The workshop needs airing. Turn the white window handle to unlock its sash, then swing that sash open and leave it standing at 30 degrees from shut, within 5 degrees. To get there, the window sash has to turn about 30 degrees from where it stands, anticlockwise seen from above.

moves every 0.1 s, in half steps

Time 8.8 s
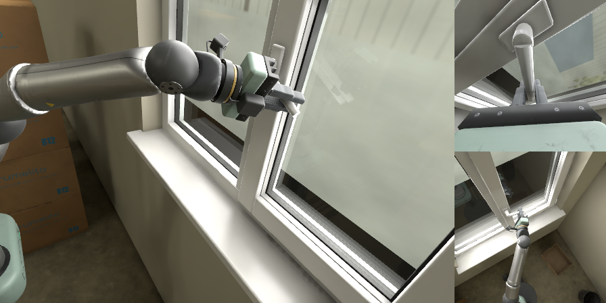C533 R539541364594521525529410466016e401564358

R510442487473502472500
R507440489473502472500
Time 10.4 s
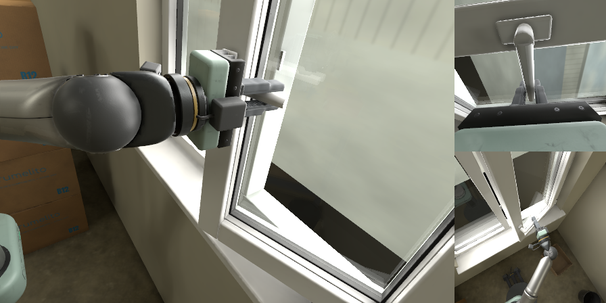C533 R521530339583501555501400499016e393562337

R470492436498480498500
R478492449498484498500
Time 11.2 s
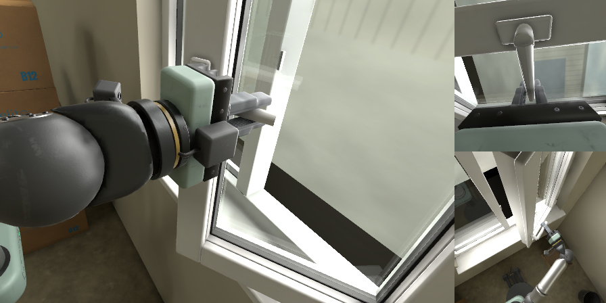C533 R515530326574501567501400500018e400570325

hold
R500498498500502498500
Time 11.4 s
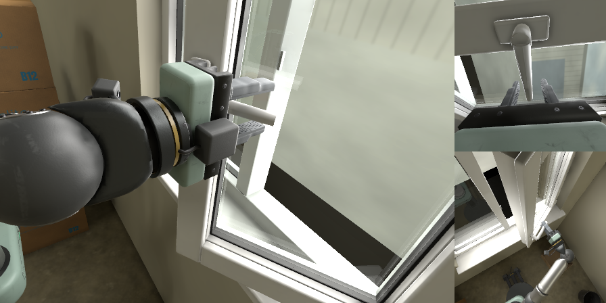C533 R515529326574500568500400500044e401570325

hold
R491498493500502500540
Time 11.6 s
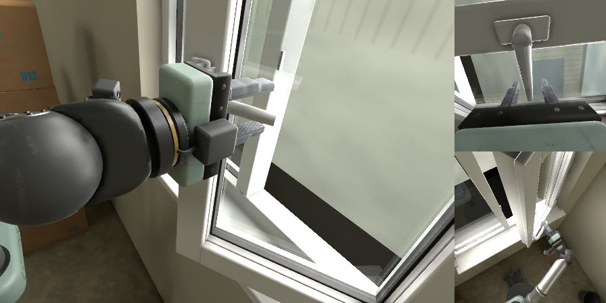C533 R515530326574500567500400500059e400570325

R479498477500506500540
R457498458500510500535
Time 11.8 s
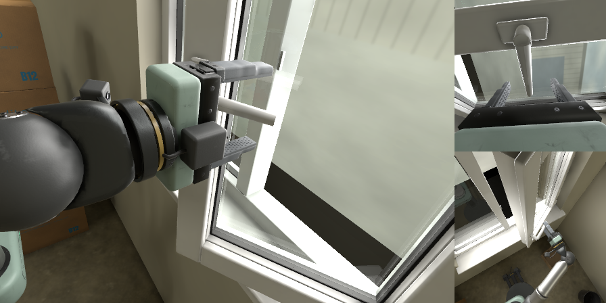C533 R512529323576500565500400500084e397567326

R439498442500514500500
R430500431498516500500
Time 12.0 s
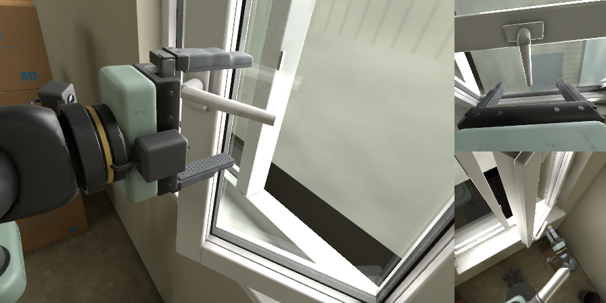C533 R504529315580500560500400500110e389563327

R428500430498516500500
R437500437500514500500
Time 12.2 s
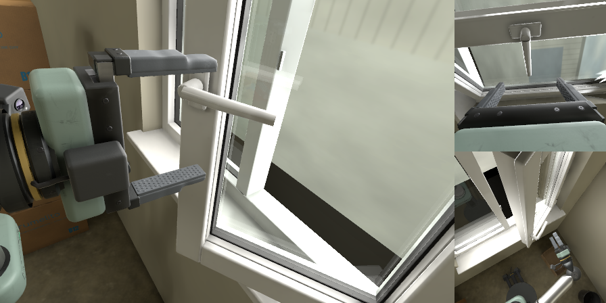C533 R498529309583500556500400500110e382559328

R452500451500512500500
R472500470500508502500
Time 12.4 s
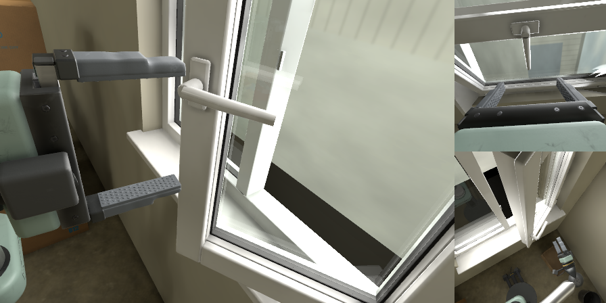C533 R492529303586500551500400500110e377557330

R489500489
R498500498
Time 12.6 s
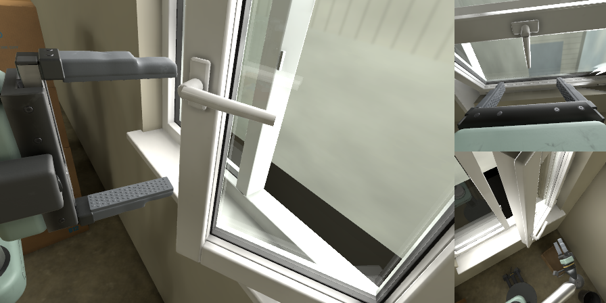C533 R491529302586500551500400500110e376557330

hold
R500500500
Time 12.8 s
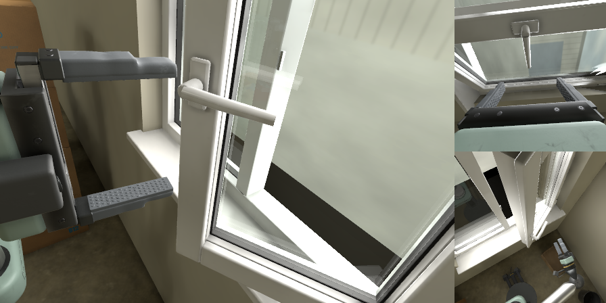C533 R491529302586500551500400500110e376557330

hold
hold
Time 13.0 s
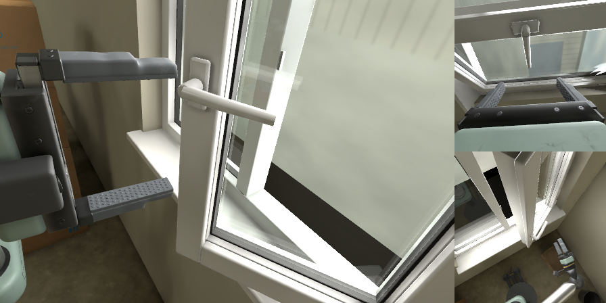C533 R491529302586500551500400500110e376557330

hold
hold
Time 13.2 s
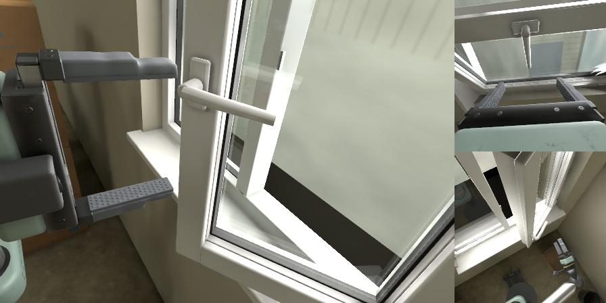C533 R491529302586500551500400500110e376557330

done
